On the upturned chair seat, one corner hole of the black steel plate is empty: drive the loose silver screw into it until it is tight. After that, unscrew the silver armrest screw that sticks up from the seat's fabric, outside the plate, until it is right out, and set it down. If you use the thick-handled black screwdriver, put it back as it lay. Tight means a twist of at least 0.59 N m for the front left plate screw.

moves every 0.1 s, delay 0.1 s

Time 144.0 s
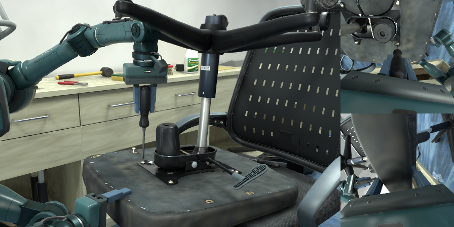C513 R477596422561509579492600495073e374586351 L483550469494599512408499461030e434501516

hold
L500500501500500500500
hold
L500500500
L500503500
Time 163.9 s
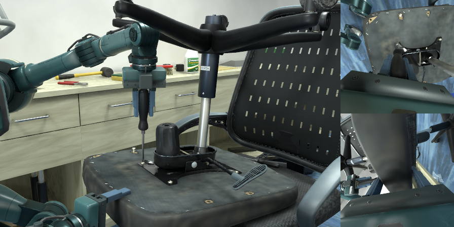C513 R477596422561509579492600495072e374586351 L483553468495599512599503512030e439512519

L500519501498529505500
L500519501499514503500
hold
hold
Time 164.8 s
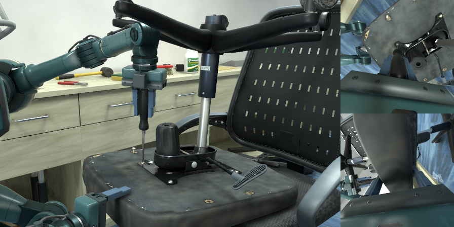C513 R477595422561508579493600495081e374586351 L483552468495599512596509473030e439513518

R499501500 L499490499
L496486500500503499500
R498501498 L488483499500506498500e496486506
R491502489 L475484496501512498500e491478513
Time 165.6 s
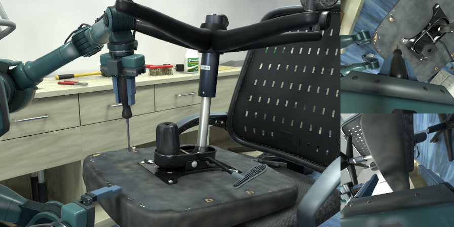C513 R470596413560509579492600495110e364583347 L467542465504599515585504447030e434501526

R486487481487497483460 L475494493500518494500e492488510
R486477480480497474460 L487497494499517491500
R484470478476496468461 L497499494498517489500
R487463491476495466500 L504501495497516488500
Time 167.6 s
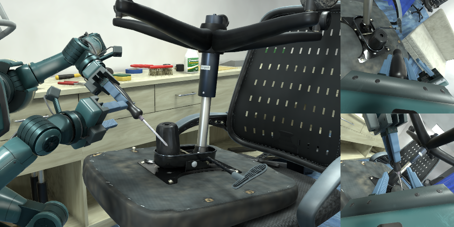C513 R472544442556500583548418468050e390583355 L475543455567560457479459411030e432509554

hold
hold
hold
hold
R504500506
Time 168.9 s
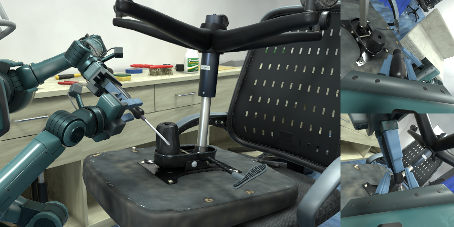C513 R480544455556500583547418468040e403585366 L476543455568558454476459412030e432510555

hold
hold
R500500500500500500460
hold
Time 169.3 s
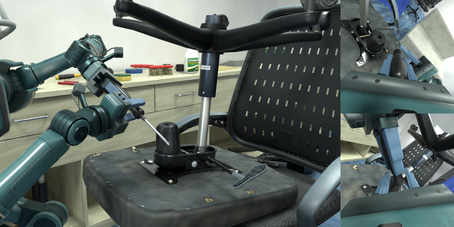C513 R481544457556500583547418468040e404585367 L476543455568558454476459412030e432510555

hold
hold
hold
hold
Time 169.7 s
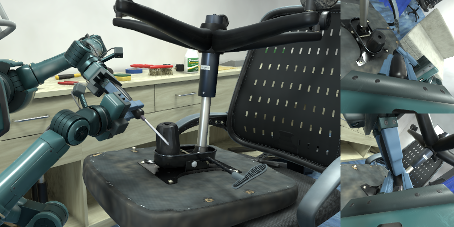C513 R482544457556500583547418468022e404585367 L476543455568558454476459412030e432510555

hold
hold
L500500500500500499526
hold
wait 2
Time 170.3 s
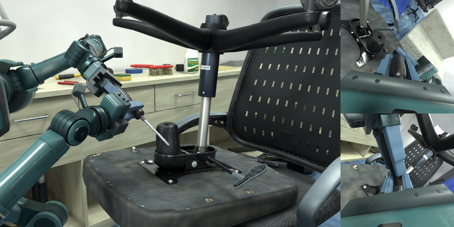C513 R481545457556500583548418468022e404585367 L476543455568557454476459412044e432510555

hold
hold
L498498501503503499500
L495496503507506495500
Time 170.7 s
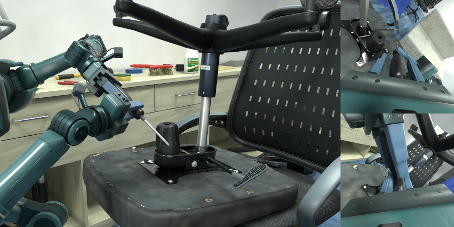C513 R481544457556500583548418468022e404585367 L476543455568557454475459412056e432510555

L493494505511509492500
L493494505512510492500
L493493505512510492500
L492493505513511492500
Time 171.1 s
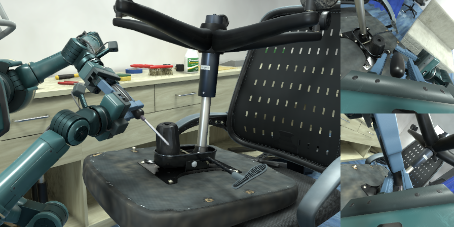C513 R481544457556500583547418468022e404585367 L473541456568557454461476411056e430507556

L492493505513511492500
L493494505512510492500
R500500500506500510500 L494495504509508494500e493491503
R500500500518500527500 L497497502505504497500
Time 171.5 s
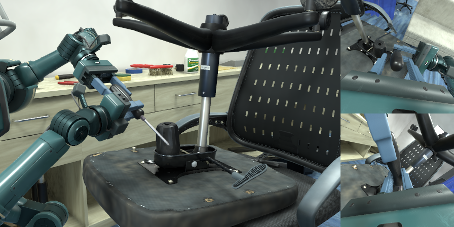C513 R481544457556500583548419468022e404585367 L470538459568557454446497416056e427504558

R500500499527501539500
R500501500529501544500
R500500500529500544500e500514517
R500499500530500544500 L500500500
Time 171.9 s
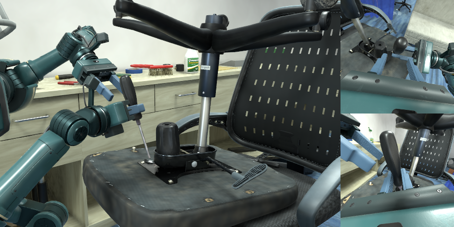C513 R481544456556501583580472446022e403588371 L469538459568558454444500417056e426502559

R500500500530500543500 L498503501500500500470
R500499500530501544500 L495506504
R501500500529501544500 L492512507
R500500500530500544500 L489517508
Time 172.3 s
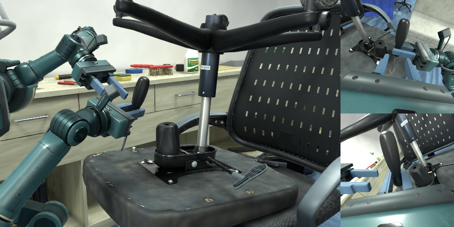C513 R482544456556500583573547450022e403593378 L468539460568557454444500417041e426502560

R500500500530500543500 L490519507
R500500500530500544500 L496519503
R500500501523500535500 L502515499
R500500500512500518500 L505511496
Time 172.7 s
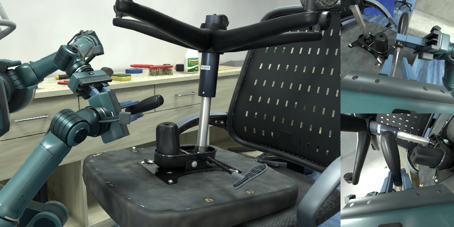C513 R482545457556500583523596485022e403598387 L465547462568557454444500417026e427506562

L505506497500500500474
R500500500
hold
hold
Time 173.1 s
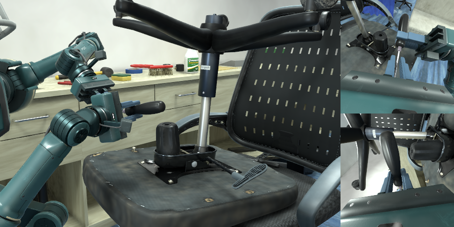C513 R482544456556500583519597487022e403598387 L467549461568557454444500417009e428507561

hold
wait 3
R500500500500500500528
hold
hold
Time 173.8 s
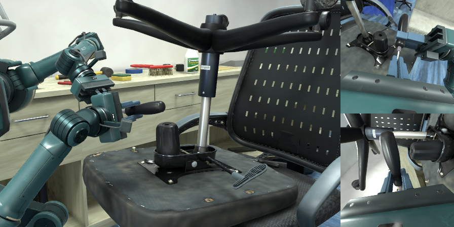C513 R482544456556500583519597487025e403598387 L467549461568558454444500417005e428507561

hold
hold
hold
R495500493
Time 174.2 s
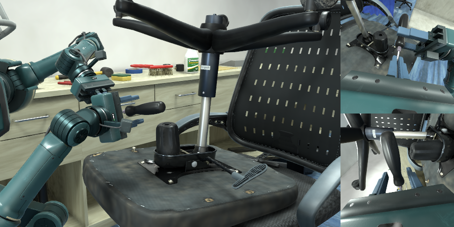C513 R482544456556500583519597487050e403598387 L467549461568558454444500417005e428507561

R487500481
R480500471
R478499468
R480499470e480504482 L499500501500497500500
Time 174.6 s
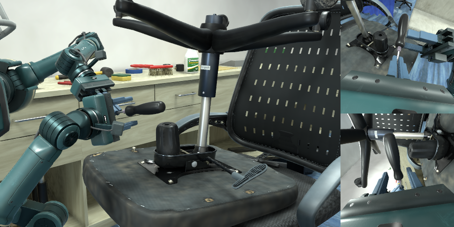C513 R477545450556500583519597487050e398599382 L467549461568558454444500417005e428507561

R482499474 L497500503500493501500
R485500479 L495501504500488503500
R489500484 L493502506500483504500
R493500490 L492503507500479505500
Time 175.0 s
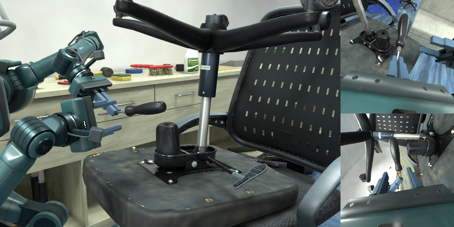C513 R469544438556500583519597487050e390600375 L466549462570559461452499412005e428506558

L491503508500479505500e502485475
L491504509500479505500
L491504509500479505500
L493504509500479505500
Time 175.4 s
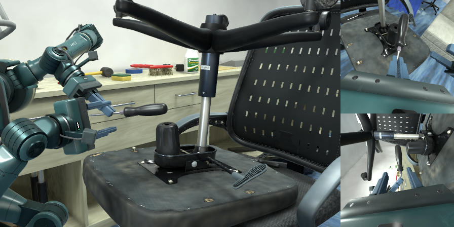C513 R467544436556500583519597487050e388600374 L462551466574565483481497402005e430500548

L494505510500479505500
L498508513500479505500
L504511516501479505500
L514516519501481505500
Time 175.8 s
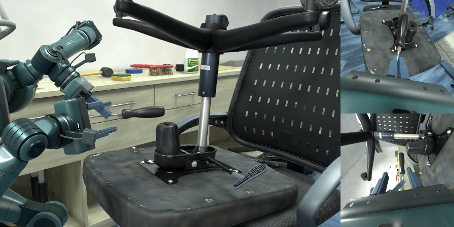C513 R467544436556500583519597487050e388600374 L460553470571571506512496401005e431498540

L527521523500485504500
L537524527500489503500e506515513
L540524526500493502500e505516516
L541526525500495502500e506519514
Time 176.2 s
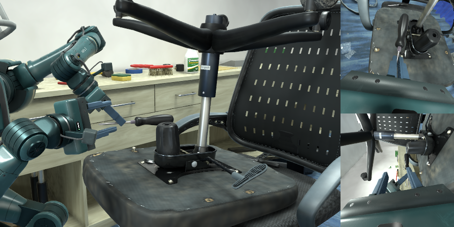C513 R467544436556500583519597487050e388600374 L470562479562575522535498406005e434503541

L539530523500496502500e506520512
L532533519e507520507
L522535512500499500500e507520503
L513532506e506516500
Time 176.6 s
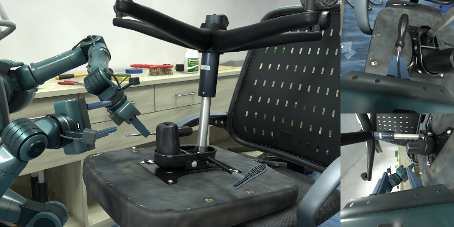C513 R467544436556500583519597487050e388600374 L487576489558577526541499409005e437513545

L506526502
L502515501500500499500
L501507500
hold
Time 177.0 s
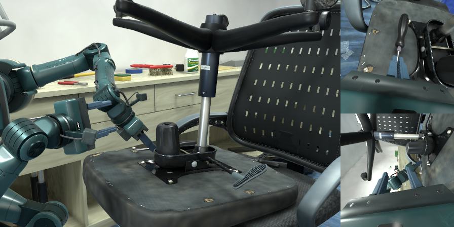C513 R467544436556500583519597487050e388600374 L489585491558577526541499409005e438517545

hold
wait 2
L499504500
L499508501
L499510501
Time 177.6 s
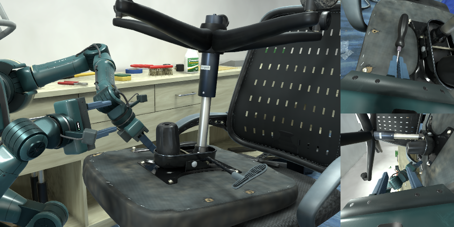C513 R467544436556500583519597487050e388600374 L489586490558577525541499409005e439518545

L500509500500500500517
hold
L500502500
hold
